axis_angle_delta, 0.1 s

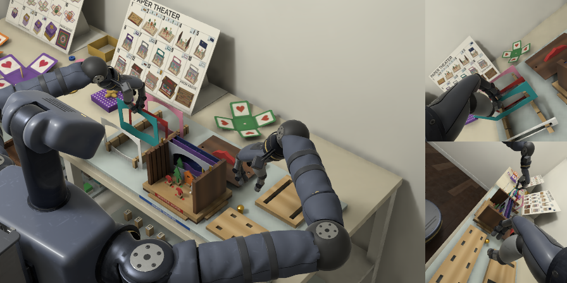R 528 -159 993, 0 0 -100, 13 99 0, 28, tips 15 25 125, 24 68 126, 6 68 125, -10 40 66, -22 39 59. L 642 311 965, 8 -1 -100, -99 12 -8, 0, tips 15 -41 124, 23 -53 125, 6 -53 125, -10 -40 60, -21 -39 55. Base. Camera -488 -757 2066, 64 45 -62, 57 -82 -1

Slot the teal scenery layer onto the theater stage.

right position: 0.0 0.0 0.0; thumb: 0.0 0.1 0.0; index: 0.0 0.0 0.0; middle: 0.0 0.0 0.0; ring: 0.0 0.0 0.0; little: 0.0 0.0 0.0
left position: -0.3 -0.8 4.9; rotation: -0.52 0.86 0.04 0.4; thumb: 0.1 -1.3 -0.5; index: -0.1 0.6 -0.2; middle: 0.0 0.7 -0.3; ring: 0.0 -0.1 -0.3; little: 0.0 0.0 -0.2
base: 0.0 0.0 0.0
